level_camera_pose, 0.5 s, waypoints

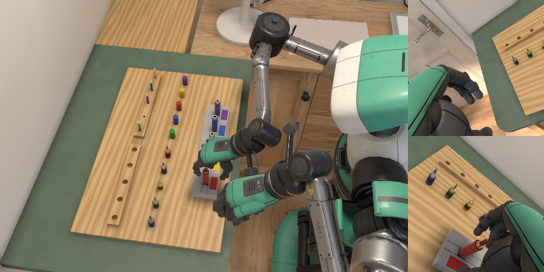R 16 1024 644, -9 100 1, -99 -9 14, 31, tips 15 15 125, 15 78 126, 6 44 72, -10 40 66, -21 39 60. L 76 841 443, 1 100 1, 100 -1 -1, 42, tips 15 -18 124, 23 -75 125, 6 -75 125, -10 -40 66, -21 -39 59. Base. Camera 1121, 0 80 60, 100 0 0
R504756411491600501401491514031t500500500i500500500m500500500r500500500l500500500 L519710361501600501600499499042t500500500i500500500m500500500r500500500l500500500 B500500500

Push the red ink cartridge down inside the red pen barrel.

R504762411493600501401493514031t500499500m500499505 Lt500501500
